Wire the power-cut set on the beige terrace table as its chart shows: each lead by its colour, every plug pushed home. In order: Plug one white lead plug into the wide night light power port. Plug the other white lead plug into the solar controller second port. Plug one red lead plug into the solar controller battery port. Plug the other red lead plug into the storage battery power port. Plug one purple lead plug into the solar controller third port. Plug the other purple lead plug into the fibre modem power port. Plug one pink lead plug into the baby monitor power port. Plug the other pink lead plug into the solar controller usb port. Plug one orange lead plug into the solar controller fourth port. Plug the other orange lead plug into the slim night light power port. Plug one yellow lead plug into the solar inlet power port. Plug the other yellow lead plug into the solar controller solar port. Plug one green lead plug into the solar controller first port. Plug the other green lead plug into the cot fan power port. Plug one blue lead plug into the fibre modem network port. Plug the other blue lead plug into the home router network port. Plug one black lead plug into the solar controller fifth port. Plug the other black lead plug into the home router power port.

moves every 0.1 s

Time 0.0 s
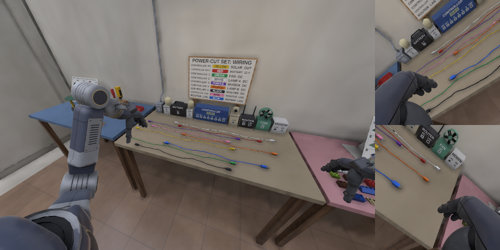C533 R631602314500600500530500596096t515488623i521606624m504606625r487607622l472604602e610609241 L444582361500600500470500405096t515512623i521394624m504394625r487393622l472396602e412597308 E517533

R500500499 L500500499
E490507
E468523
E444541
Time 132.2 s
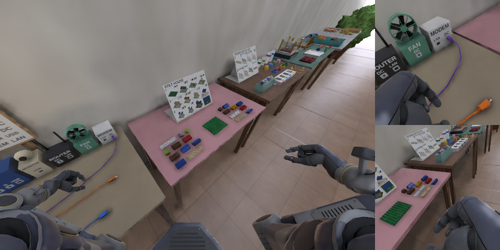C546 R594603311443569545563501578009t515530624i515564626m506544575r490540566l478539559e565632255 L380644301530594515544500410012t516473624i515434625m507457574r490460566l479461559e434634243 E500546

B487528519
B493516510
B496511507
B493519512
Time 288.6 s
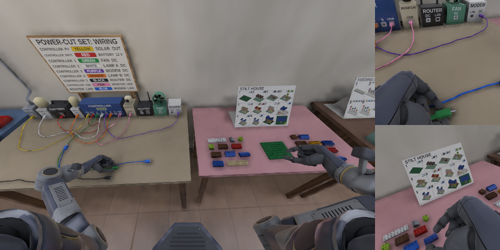C546 R595602311444569545563500578009t515529624i515564626m506543574r490540566l479539559e568632256 L397661328558582504507500400008t515470624i516436626m506457574r490460566l479461560e423631249 E500546

L500501498
hold
L500500498
L500502498
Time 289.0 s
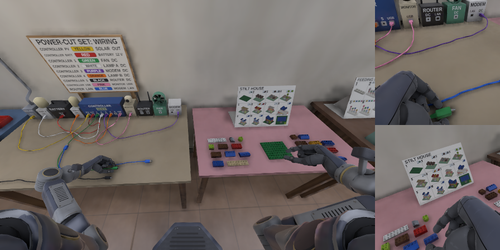C546 R595602311444569545563500578009t515529624i515564626m506543574r490540566l479539559e568632256 L397662328557582504507500400008t515470624i516436626m506457574r490460566l479461560e423631249 E500546

L500505499
L500504501
L500501502
hold
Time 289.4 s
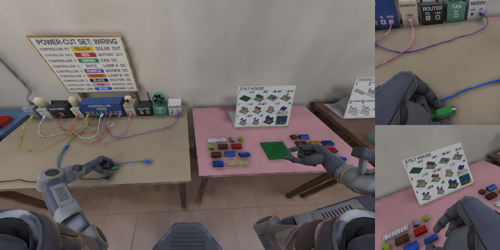C546 R595602311444569545563500578009t515529624i515564626m506543574r490540566l479539559e568632256 L397663328557582504507500400008t515470624i516436626m506457574r490460566l479461560e423631249 E500546

hold
hold
Lt499496501i500506500
hold
Lt500496500i501506500
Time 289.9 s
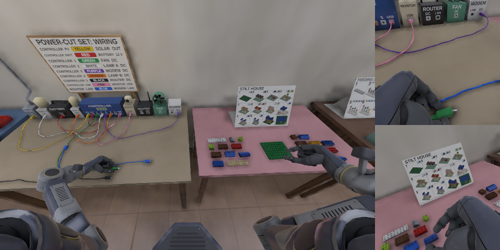C546 R595602311444569545563500578009t515529624i515564626m506543574r490540566l479539559e568632256 L397663328557582504507500400004t515468625i516441626m506457574r490460566l479461560e423631249 E500546

Lt500494500i501506500
Lt500495499i501505499
Lt501488496i502511495m500500498r500500498l500499498
L501501500t502482493i503517492m500500497r500500497l501500497
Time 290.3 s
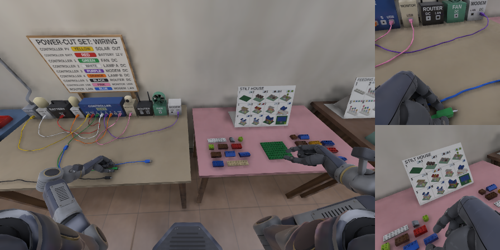C546 R595602311444569545563500578009t515529624i515564626m506543574r490540566l479539559e568632256 L397663328557582504507500400001t515466625i516443626m506456573r490460565l479461559e423631249 E500546

Lt501486495i502513495m500500497
Lt500491497i501509497m500500497r500500497l501499497
L500500499m500500497r500500497l501500497
Lm500500497
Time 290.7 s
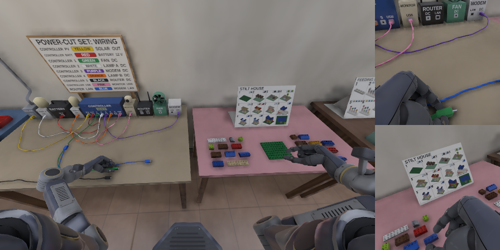C546 R595602311444569545563500578009t515529624i515564626m506543574r490540566l479539559e568632256 L397663328557582504507500400001t515466624i516442626m506456569r490460561l479460555e423631249 E500546

Lm500500497r500500497l500500498
hold
Lm500500497r500499497l500500498
hold
L499496499m500500497l500499498
L497490499
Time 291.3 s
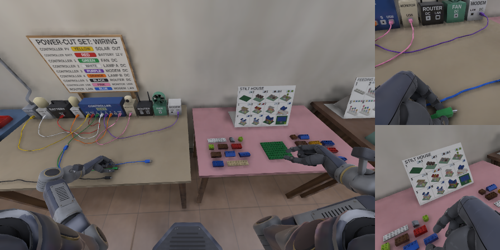C546 R595602311444569545563500578009t515529624i515564626m506543574r490540566l479539559e568632256 L397663328557582504507500400001t515466624i516443626m506456565r490459558l479460552e423631249 E500546

L495482499t501491498m500499498r499499499
L494475499
L493472499
L493473499t502491497r500499499l500499499
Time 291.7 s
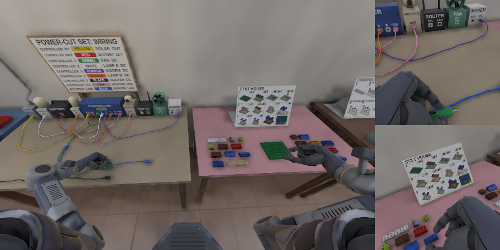C546 R595602311444569545563500578009t515529624i515564626m506543574r490540566l479539559e568632256 L395653328557582504507500400002t515466625i516443625m506455563r490458557l478459552e420630250 E500546

L494476499500500500500
L495481499
L497487500
hold
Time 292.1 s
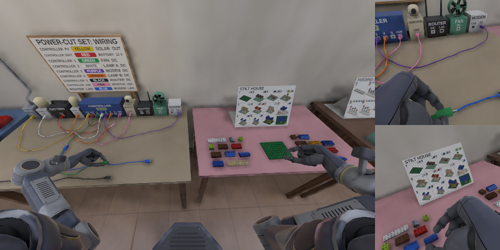C546 R595602311444569545563500578009t515529624i515564626m506543574r490540566l479539559e568632256 L392645328557582504507500400002t516466624i516443625m506455563r490458556l478458551e417628251 E500546

hold
L500500499
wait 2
B501500496
B503500486
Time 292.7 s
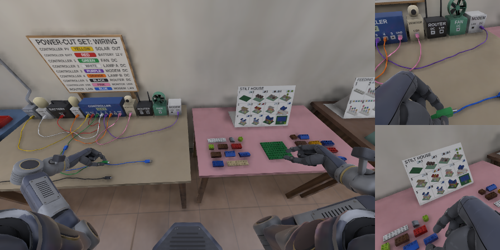C546 R595602311444569545563500578009t515529624i515564626m506543574r490540566l479539559e568632256 L392644328557582504507500400002t516466624i516443625m506455563r490458556l478458551e417628252 E500546

B505501472
B508501457
B511501445
B512501437
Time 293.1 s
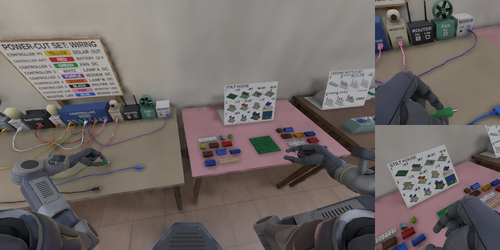C546 R595602312444569545563500578009t515529624i515564626m506543574r490540566l479539559e568632256 L392644328557582504507500400002t516466624i516443625m506455563r490458556l478458551e417628252 E500546

B513501431
B514501429
B513501430
B512500435
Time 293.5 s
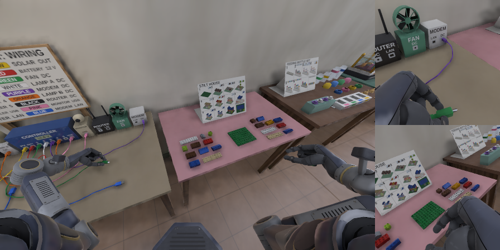C546 R595602311444569545563500578009t515529624i515564626m506543574r490540566l479539559e568632255 L392645328557582504507500400002t516466624i516443625m506455563r490458556l478458551e417628251 E500546

B511500443
B509501455
B506501468
B503500482
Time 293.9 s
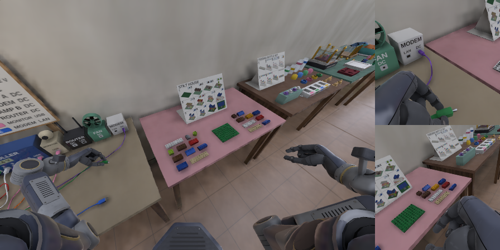C546 R595602311444569545563500578009t515529624i515564626m506543574r490540566l479539559e568632255 L392645328557582504507499400002t516466624i516443625m506455563r490458556l478458551e416628251 E500546

hold
hold
hold
hold
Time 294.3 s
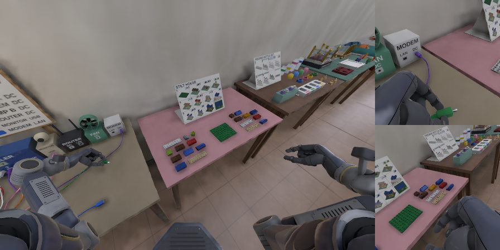C546 R595602311444569545563500578009t515529624i515564626m506543574r490540566l479539559e568632256 L392644328557582504507500400002t516466624i516443625m506455563r490458556l478458551e417628252 E500546

hold
hold
hold
L498497501500497500500
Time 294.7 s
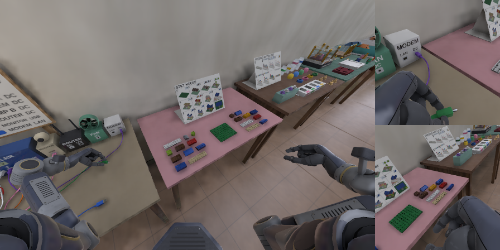C546 R595602311444569545563500578009t515529624i515564626m506543574r490540566l479539559e568632256 L392644328557582504508500400002t516466624i516443625m506455563r490458556l478458551e417628251 E500546

L495494503500494500500
L493494505500490500500
L492495506500487500500t501492498i501509497r500499500
L491496507500484500500
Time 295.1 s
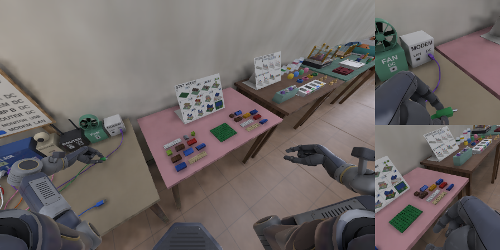C546 R595602311444569545563500578009t515529624i515564626m506543574r490540566l479539559e568632256 L389642331556582513524500403002t516466624i516443625m506455563r490457556l478458551e418628251 E500546

L490497508500482501500
L490498508500481501500i501508497l500500501
L490498509501481500500
L490498509501482500500
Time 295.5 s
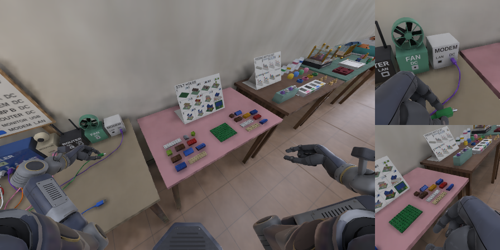C546 R595602311444569545563500578009t515529624i515564626m506543574r490540566l479539559e568632256 L384641336550582529550500414002t516466624i516443625m507455563r490457556l478458551e423630250 E500546

L491499509500482500500
L491499509500481500500
L491499509500481501500
L491500509500481501500
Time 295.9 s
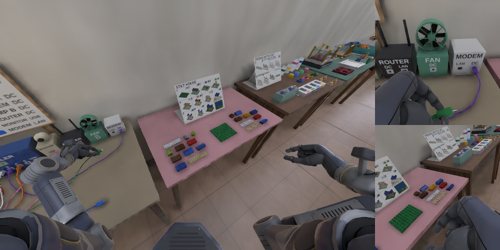C546 R595602311444569545563500578009t515529624i515564626m506543574r490540566l479539559e568632256 L380641340541582540570500428002t516466624i516443625m507455563r490457556l478458552e427632250 E500546

L492501509500482500500
L491501509500482500500
L491500509500481501500
L492501510500481501500
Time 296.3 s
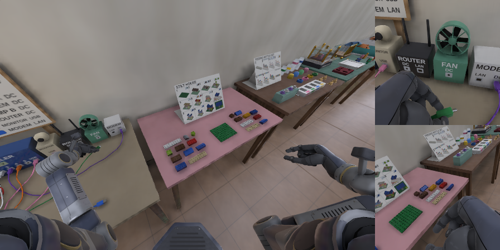C546 R595602311444569545563500578009t515529624i515564626m506543574r490540566l479539559e568632256 L375641345526582550589500454002t516466624i516443625m507455563r490457556l478458552e430632251 E500546

L493502510500481500500
L493502510500481500500
L493502509500482500500
L493502509500482500500
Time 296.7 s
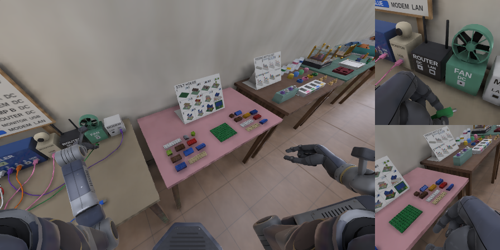C546 R595602311444569545563500578009t515529624i515564626m506543574r490540566l479539559e568632255 L371642350511582555598500480002t516466624i516443625m507455563r490457556l478458552e430632254 E500546

L493503510500481500500
L494503510500481500500e493496512
L494504510500481500500
L493504510500481500500
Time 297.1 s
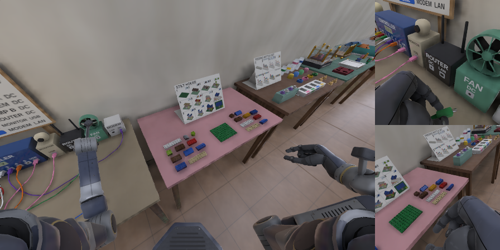C546 R595602311444569545563500578009t515529624i515564626m506543574r490540566l479539559e568632256 L368644354495583556600500508002t516466624i516443625m507455563r490457556l478458552e428630259 E500546

L494505510500481500500
L495505510500481500500
L495506511500482500500
L495507511500482500500
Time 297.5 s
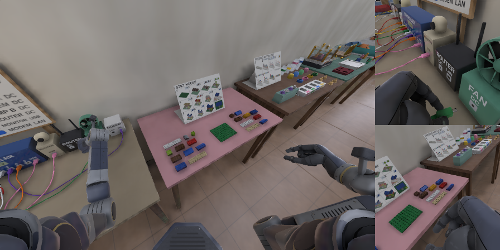C546 R595602311444569545563500578009t515529624i515564626m506543574r490540566l479539559e568632255 L365647359480583553594500535002t516466624i516443625m507455563r490457556l478458552e426627268 E500546

L495508511500482500500
L496508510500484500500
L496508509500487500500
L496511509500493500500
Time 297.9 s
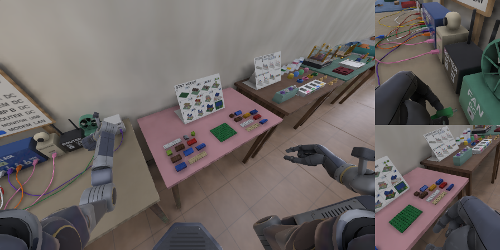C546 R595602311444569545563500578009t515529624i515564626m506543574r490540566l479539559e568632255 L363651364469583547584500555002t516466624i516443625m507455563r490457556l478458552e424621279 E500546

L497513509
L498512508
L498508506
L499504502
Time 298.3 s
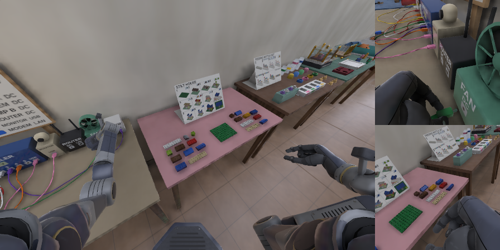C546 R595602311444569545563500578009t515529624i515564626m506543574r490540566l479539559e568632255 L362656367469583547583500555002t516466624i516443625m507455563r490457556l478458552e423618283 E500546

hold
hold
hold
L498500502499500499500
L496500505
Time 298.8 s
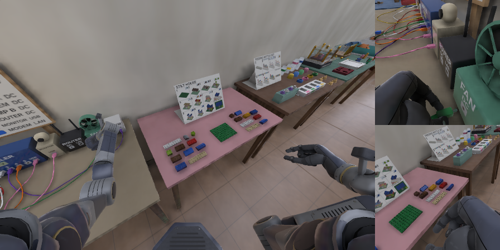C546 R595602311444569545563500578009t515529624i515564626m506543574r490540566l479539559e568632255 L361656367469583546583500555002t516466624i516443625m507455563r490457556l478458552e423618284 E500546

L496500506499501499500
L497500504
L498499503500500500500
L498499503
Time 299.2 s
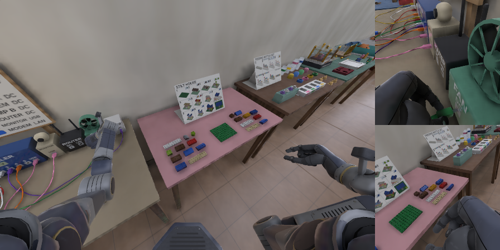C546 R595602311444569545563500578009t515529624i515564626m506543574r490540566l479539559e568632255 L360656370470584546584500555002t515466624i516443625m507455563r490457556l478458552e422615287 E500546

Lt501491498l501500500
hold
Lt503489497i502510497
Lt503488496i502512496
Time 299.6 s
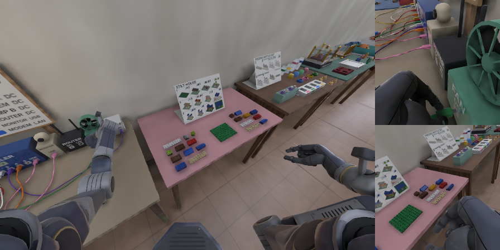C546 R595602311444569545563500578009t515529624i515564626m506543574r490540566l479539559e568632256 L360656370470584546584500555002t515466625i516443625m507455563r490457556l478458551e422614287 E500546

Lt503484494i503516494
L499500502500498500500t504476490i504524489
L498500503500497500500t504474490i505526488
L498500505501496500500i505527487
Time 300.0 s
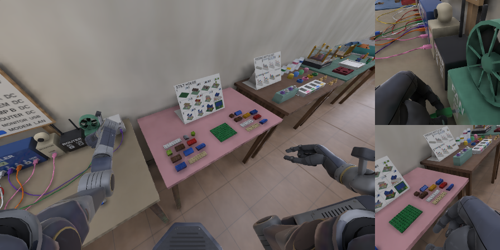C546 R595602311444569545563500578009t515529624i515564626m506543574r490540566l479539559e568632256 L359656371469584545582500557000t514464624i517443625m506455563r490457556l478458551e422613289 E500546

L498500506501495500500
L498500507500494500500t507476490l500500499
L498499507500495500500
L498499508501496501500
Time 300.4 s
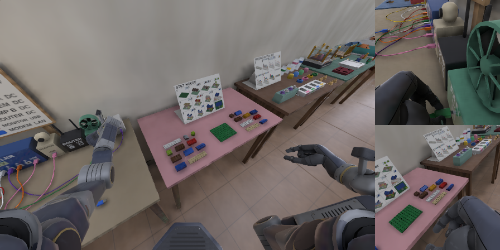C545 R595602312444569545563500578009t515529624i515564626m506543574r490540566l479539559e568632256 L359656372466584541577500564000t512464624i516442625m507455563r490457556l478458551e422608295 E500546

L497500508501497501500
L498500506t509476490i505526488
L498499505501500500500
L498500504
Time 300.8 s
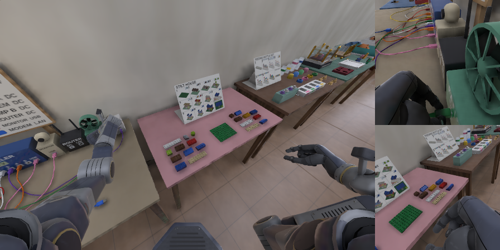C545 R595602312444569545563500578009t515529624i515564626m506543574r490540566l479539559e568632256 L358656373464584540575501566000t512463624i516442625m507455563r490457556l478458551e422605297 E500546

hold
hold
L498501502501505500500
L499501499501508500500
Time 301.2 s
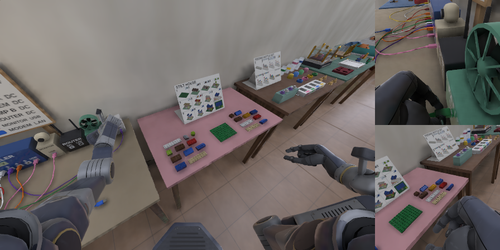C546 R595602312444569545563500578009t515529624i515564626m506543574r490540566l479539559e568632256 L358656373465584542577500564000t513463624i516442626m507455563r490457556l478458551e422607296 E500546

L499501497500510500500
L499500496500509500500
L500500496500506500500
Lt506479491i504523489m500500499
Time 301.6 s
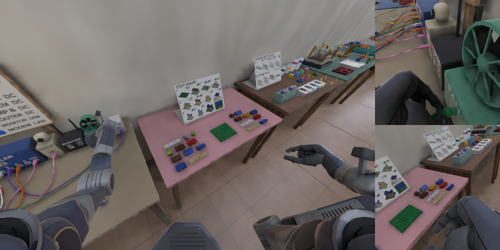C546 R595602311444569545563500578009t515529624i515564626m506543574r490540566l479539559e568632255 L359656371470584545584500555000t516464624i516443625m507455563r490457556l478458551e422613289 E500546

Lt505486495i503516494r500500499
Lt504489497i502513496
hold
Li500513495
hold
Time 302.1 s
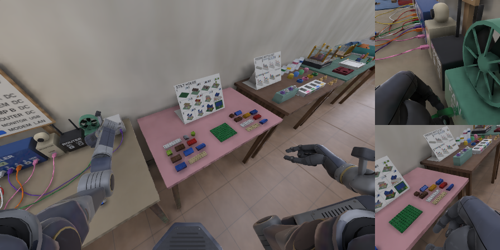C546 R595602311444569545563500578009t515529624i515564626m506543574r490540566l479539559e568632255 L359656371470584545584500554002t517466625i517443626m507455562r490457555l478458550e422613288 E500546

L500499499
Lt503484495i502514495
Lt503481493i503516493
Lt503479492i503519492
Lt504476490i504521490
Lt502488496i502511496
Lt500501500i500500501
Lt500502500i500498500
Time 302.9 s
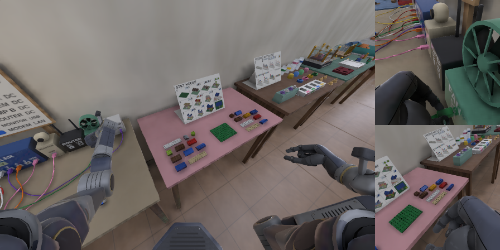C546 R595602311444569545563500578009t515529624i515564626m506543574r490540566l479539559e568632255 L359656371470584545584500554002t517466625i516443626m507455562r490457555l478458550e422613288 E500546

Lt500503500i499497500
Lt500503500i499497499
Lt500506500i499493500m500500502r500501502l500501501
Lt499504500m500501507r500502506l500501503
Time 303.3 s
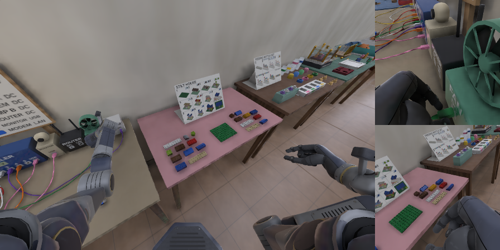C546 R595602311444569545563500578009t515529624i515564626m506543574r490540566l479539559e568632255 L359656371470584545584500555009t517471625i515439625m507455563r490457556l478459551e422613288 E500546

Lt499502500m500501505r500501504l501502506
Lt499499500m500501507r500502504
Lt499499500m500500505r500501505l500501502
L503493496m500500505l500500502
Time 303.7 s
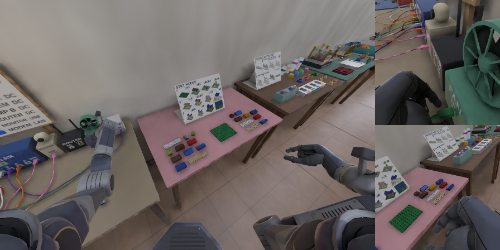C546 R595602311444569545563500578009t515529624i515564626m506543574r490540566l479539559e568632255 L359656371470584545584500554012t516472625i515434626m507457571r490460562l478461556e422613288 E500546

L507483492r500500504
L514477486501502500500m499500502
L523475482501505500500l500500502
L527478481500509500500e507520473
